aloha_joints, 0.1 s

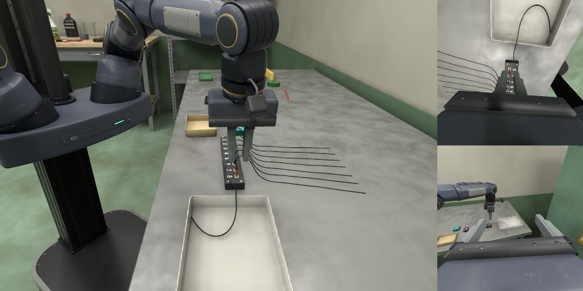R joints 47 -23 -7 142 83 67 40, 343 -283 310, 92 38 -11, 39 -92 8, 110. L joints -31 83 -52 25 27 93 142, 633 10 85, -9 12 -99, -79 -62 0, 15. Torso joints 527. Camera 862 -368 328, -52 72 -46, 81 59 0
[-0.535, 1.443, -0.908, 0.432, 0.470, 1.621, 2.470, 0.14, 0.822, -0.406, -0.129, 2.484, 1.457, 1.172, 0.699, 1.00, 0.527]

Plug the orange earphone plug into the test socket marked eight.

[-0.526, 1.420, -0.897, 0.382, 0.478, 1.652, 2.482, 0.40, 0.822, -0.406, -0.129, 2.484, 1.457, 1.171, 0.699, 1.00, 0.527]
